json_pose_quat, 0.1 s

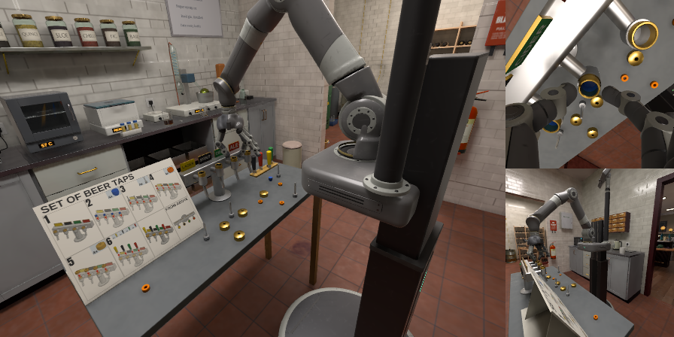R 582 50 1022, 0 0 -100, -72 -70 0, 30, tips 0 -28 176, 30 108 170, 0 25 178, -30 109 170. Base. Camera -190 668 1392, 66 -62 -42, -70 -71 -6
{"arm": {"position": [0.582, 0.050, 1.022], "rotation": [0.002, 0.922, -0.388, 0.000], "gripper": 0.030, "thumb": [0.000, -0.028, 0.176], "index": [0.030, 0.108, 0.170], "middle": [0.000, 0.025, 0.178], "ring": [-0.030, 0.109, 0.170]}, "base": [0.000, 0.000, 0.000]}

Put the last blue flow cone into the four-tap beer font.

{"arm": {"position": [0.583, 0.045, 1.028], "gripper": 0.032, "thumb": [0.000, -0.029, 0.176], "index": [0.030, 0.122, 0.158], "middle": [0.000, 0.027, 0.178], "ring": [-0.030, 0.120, 0.161]}}
